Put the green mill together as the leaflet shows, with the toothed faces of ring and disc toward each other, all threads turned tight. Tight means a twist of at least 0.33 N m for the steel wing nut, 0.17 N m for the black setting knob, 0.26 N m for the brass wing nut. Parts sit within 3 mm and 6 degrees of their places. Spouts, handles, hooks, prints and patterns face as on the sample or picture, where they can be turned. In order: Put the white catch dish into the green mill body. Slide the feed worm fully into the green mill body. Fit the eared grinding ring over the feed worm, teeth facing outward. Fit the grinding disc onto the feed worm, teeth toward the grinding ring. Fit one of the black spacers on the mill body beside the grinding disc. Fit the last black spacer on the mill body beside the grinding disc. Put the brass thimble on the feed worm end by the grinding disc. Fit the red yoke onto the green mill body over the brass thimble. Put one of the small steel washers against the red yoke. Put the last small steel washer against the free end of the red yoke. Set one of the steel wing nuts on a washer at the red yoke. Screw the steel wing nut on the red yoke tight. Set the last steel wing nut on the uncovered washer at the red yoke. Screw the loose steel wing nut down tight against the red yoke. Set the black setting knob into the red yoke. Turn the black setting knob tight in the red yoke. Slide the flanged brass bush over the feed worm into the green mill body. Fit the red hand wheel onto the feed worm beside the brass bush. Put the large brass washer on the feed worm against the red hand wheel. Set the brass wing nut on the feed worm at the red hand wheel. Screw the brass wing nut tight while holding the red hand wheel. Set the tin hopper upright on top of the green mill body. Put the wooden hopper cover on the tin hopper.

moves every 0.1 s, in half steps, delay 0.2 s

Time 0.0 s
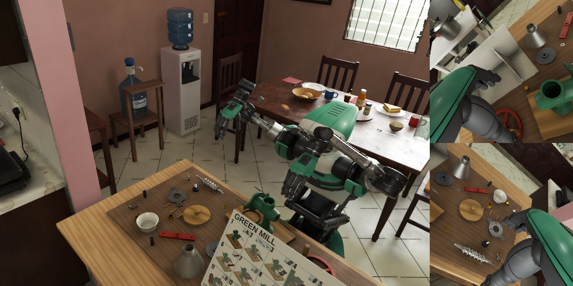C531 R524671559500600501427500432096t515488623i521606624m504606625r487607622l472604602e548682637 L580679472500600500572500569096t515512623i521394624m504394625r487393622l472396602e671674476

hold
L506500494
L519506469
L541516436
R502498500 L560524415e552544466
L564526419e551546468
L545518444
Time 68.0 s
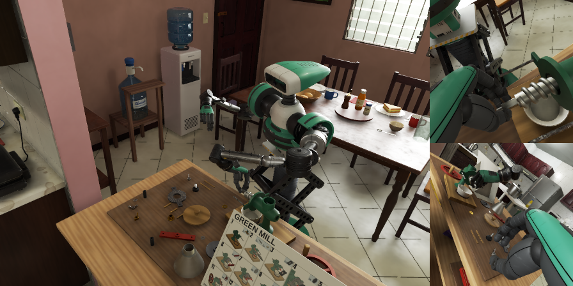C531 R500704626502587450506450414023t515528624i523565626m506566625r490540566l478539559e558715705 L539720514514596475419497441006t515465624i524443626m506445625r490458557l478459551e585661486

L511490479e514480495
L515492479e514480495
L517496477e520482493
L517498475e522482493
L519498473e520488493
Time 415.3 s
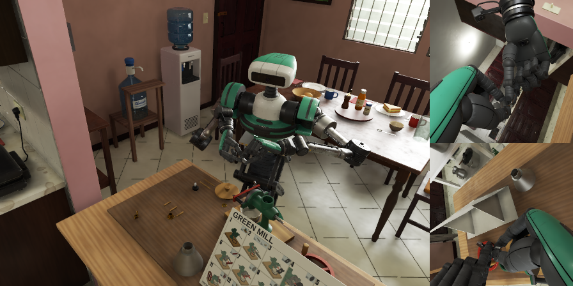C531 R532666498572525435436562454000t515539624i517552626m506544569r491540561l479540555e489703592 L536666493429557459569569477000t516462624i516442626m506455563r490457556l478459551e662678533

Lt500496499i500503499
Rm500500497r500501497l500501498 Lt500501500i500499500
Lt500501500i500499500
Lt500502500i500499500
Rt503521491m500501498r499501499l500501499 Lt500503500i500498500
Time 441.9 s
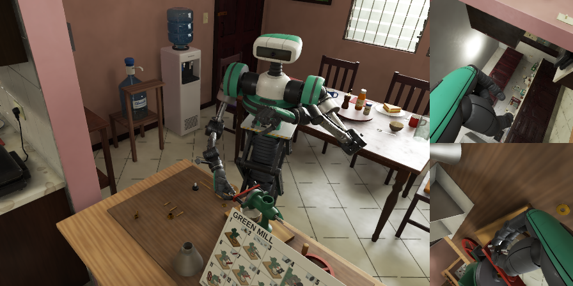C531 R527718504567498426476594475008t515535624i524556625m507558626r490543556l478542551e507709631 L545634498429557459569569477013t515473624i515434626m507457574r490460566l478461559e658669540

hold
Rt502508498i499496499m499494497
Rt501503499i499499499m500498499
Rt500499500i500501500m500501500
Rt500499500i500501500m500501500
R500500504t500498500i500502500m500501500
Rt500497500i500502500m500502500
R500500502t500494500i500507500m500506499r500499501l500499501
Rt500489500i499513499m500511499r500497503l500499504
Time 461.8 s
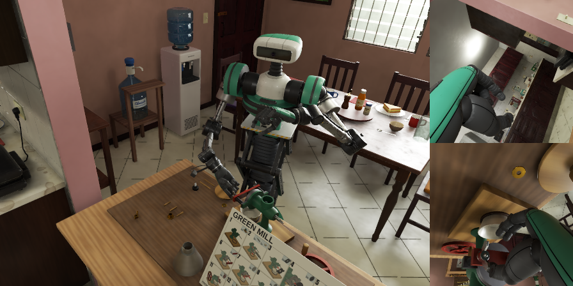C531 R531721507561506421526593527045t514518624i523577626m506577626r490540566l478539560e503705623 L545634498429557459569569477013t515473624i515434626m507457574r490460566l478461559e658669540

R481498487t504495500
R483502489
R486504493t506495500
Rt507496500
Rt509497500
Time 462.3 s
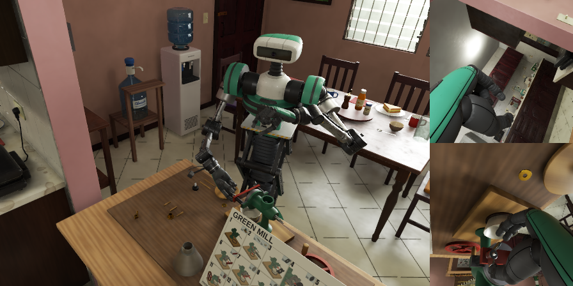C531 R528720505561506421526593527046t512516624i523577626m506577626r490540566l478539560e502703620 L545634499429557459569569477013t515473624i515434626m507457574r490460566l478461559e658669540

hold
Rt510497501
R492504496
R488508495t511497501
R486510493t511497500
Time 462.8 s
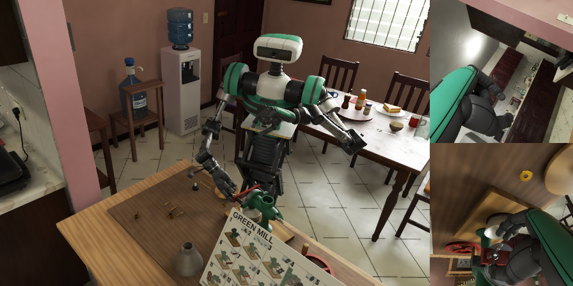C531 R528721505561506421526593527046t512516624i523577626m506577626r490540566l478539560e502703620 L545634499429557459569569477013t515473624i515434626m507457574r490460566l478461559e658669540

R484512491t512498500
R484514491502502498500t513499500
R486514493t514500500
R488512495t515502500
R488512495
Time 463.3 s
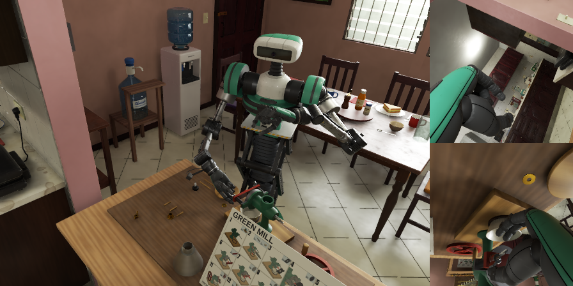C531 R527722504561505421526593526050t511512624i523577626m506577626r490540566l478539560e503703619 L546634499429557459569569477013t515473624i515434626m507457574r490460566l478461559e658669540

Rt516504500
Rt517505500
Rt518506500
R490506496t518507500
R492502498t519508500
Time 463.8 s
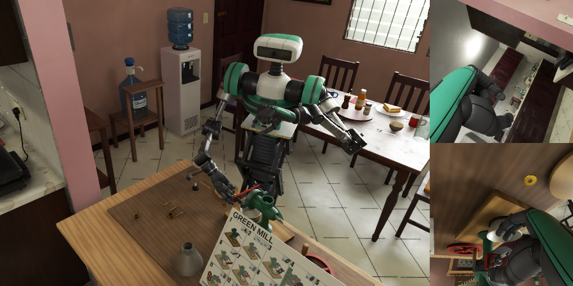C531 R527723504561505421526593526050t512512624i523577626m506577626r490540566l478539560e503703619 L546634499429557459569569477013t515473624i515434626m507457574r490460566l478461559e658669540

R494498500t519508499
R496496502t518507499
R496498502t516506499
R494502500
hold
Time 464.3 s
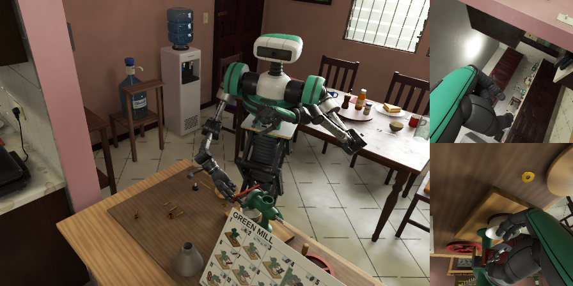C531 R528720504561506421526593526044t519518624i523577626m506577626r490540566l478539560e502703620 L546634499429557459569569477013t515473624i515434626m507457574r490460566l478461559e658669540

Rt510503499
Rt509502499
R492506498500502500500t500501500i500495500m500495500
R492504498496502504500t497500500i500490500m500490500
R492502498490502510500t497503500i500499500m500499500
R494498500485502517500t500516497i499496499m500496498r500500498l501500498
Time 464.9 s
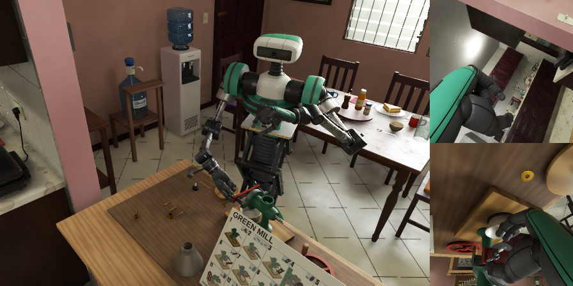C531 R528720504560505420525594525039t516518624i523572626m506572626r490540566l478539560e502703620 L545634499429557459569569477013t515473624i515434626m507457574r490460566l478461559e658669540

R496496500481502521500t503532491i499490497m500491495r500500497l501500497
R498496502479500523500t505542482i498481494m500482492r500500497
R498500502479500523500t505535484i499486495m500487494r500500497l501500497
R496506502479502523500t506532484i499487496m499485495r500500497
R494506500481502521500t506525488i500493498m499486496r500500497l500500498
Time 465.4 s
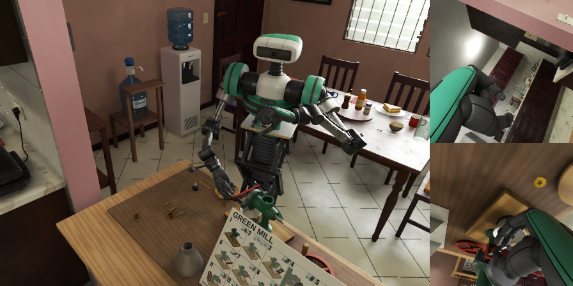C531 R527718504559501419505600506004t514541619i522556621m507563621r490540562l479539556e502705625 L545634499429557459569569477013t515473624i515434626m507457574r490460566l478461559e658669540

R494504500487500517500t505521490i500495499m499489497r500500497l500500498
R496504500491500512500t504514494i500501501m500493498l500500498
R496504500t504511497i500501502m499492499r500501497l500501498
Rt503504500i500504503m500495500l500501498
Rt502499501i501504502m500497500
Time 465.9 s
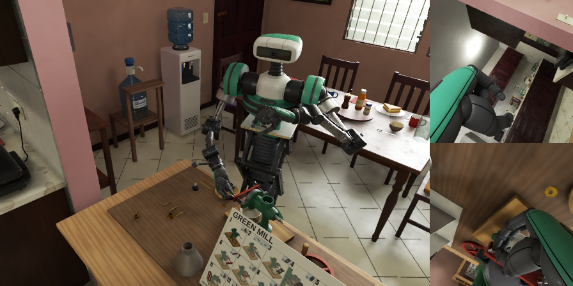C531 R526718504558500419494600495000t513543620i522554622m506560624r490540558l479540553e502706629 L545634499429557459569569477013t515473624i515434626m507457574r490460566l478461559e658669540

Rt502498502i501504502r500501499l500501499
R498502498502500498500t502496502i501504501m500499500r499502500e494496498
R500502498506500492500t502496502m500501501r499502501l500500501e494494494
R500500498511500485500i500502501r500500502l501500502
R500500496517500477500t503496501i500502501r500499503l501499503
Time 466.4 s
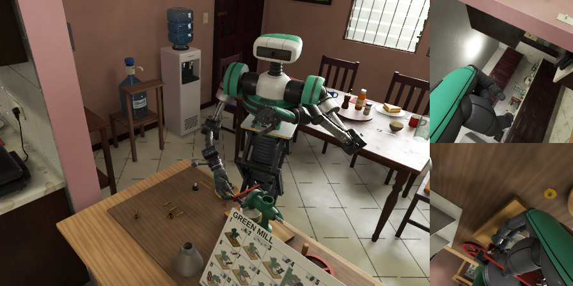C531 R526719504558500419497600498006t513538623i523559624m506560624r490542558l478541552e501706629 L545634499429557459569569477013t515473624i515434626m507457574r490460566l478461559e658669540

R500500496519500473500m500501500r500499503l501499503
R500500496521502469500i501500500r500499503l500499503
R498500496523502469500r500500503
R498500496522500467500m500499500l500500502
R500500496522500467500r500500502
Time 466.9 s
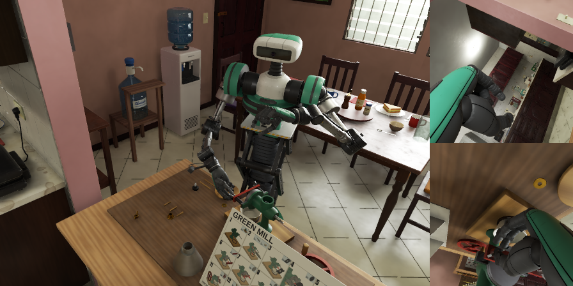C531 R526719504558500418519597513010t510537623i524561625m507562625r490541562l478540556e502705624 L545634499429557459569569477013t515473624i515434626m507457574r490460566l478461559e658669540

R500498496522500467500i499500500
R502498496523500469500t506498502l501500501e489484476
R502498496523500469500t507493502i500504500m499502500
R502498496521500471500i500504500r500500501e489486478
R502496496517500477500
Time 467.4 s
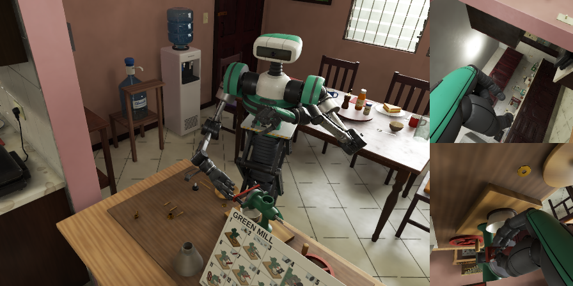C531 R526720504558500419546583533013t506536622i524562625m507564626r490541564l479540558e501702619 L545634499429557459569569477013t515473624i515434626m507457574r490460566l478461559e658669540

R502496498511500483500
hold
hold
R502496498504500492500
R502496496509500488500e494490490
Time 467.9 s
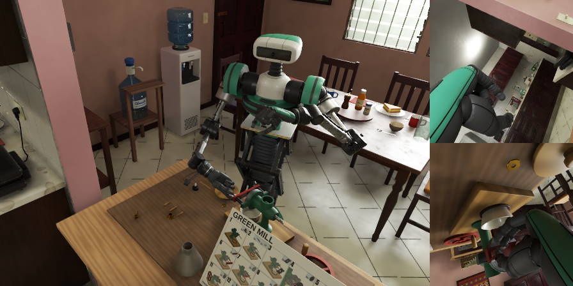C531 R526720504558501419552576538014t505536622i524565625m507565625r490541565l479540558e501701617 L545634498429557459569569477013t515473624i515434626m507457574r490460566l478461559e658669540

R502498496513500481500e487484487
R502498498517500475500
R502498498519500471500
R502498496521500471500
R502498496521500471500
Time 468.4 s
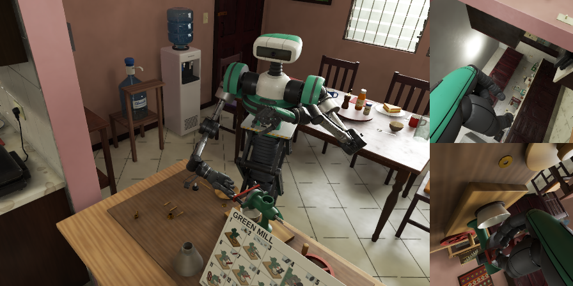C531 R526721504558501419564561547014t504536622i524565625m507564625r490541565l479540558e500699614 L545634499429557459569569477013t515473624i515434626m507457574r490460566l478461559e658669540

R500498498519500473500
R502498498515500477500
R500496496511500481500
R500496496
hold
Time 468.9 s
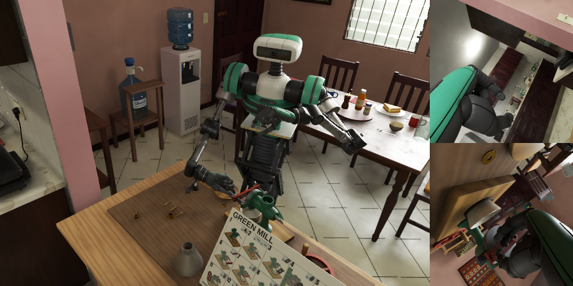C531 R526721504559501419573542554014t503536622i524565625m508565626r490541565l479540558e501697610 L545634499429557459569569477013t515473624i515434626m507457574r490460566l478461559e658669540

hold
R500496496504502492500
R500496496507502488500
R502496498513500483500
R502496498515500479500
R502498498515500475500
